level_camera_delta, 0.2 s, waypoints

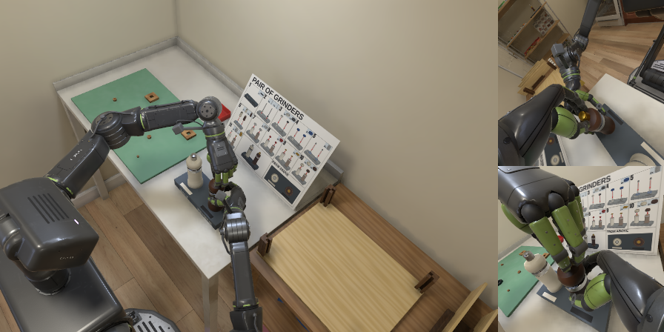R -26 1004 695, -62 57 53, 65 0 76, 41, tips 16 17 124, 24 73 125, 6 74 125, -10 43 56, -22 42 51. L -29 930 698, -1 100 0, -43 -1 90, 16, tips 15 -31 125, 24 -61 126, 6 -63 125, -10 -40 66, -21 -39 60. Base. Camera 1113, 6 78 63, 100 -7 0

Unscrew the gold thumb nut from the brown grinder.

R500500500500500500485t502532491i498485496m499483494r500499500l501499501 L499500501500467500484t500498499i500504500m500504500r500500499l500500500 B500500500
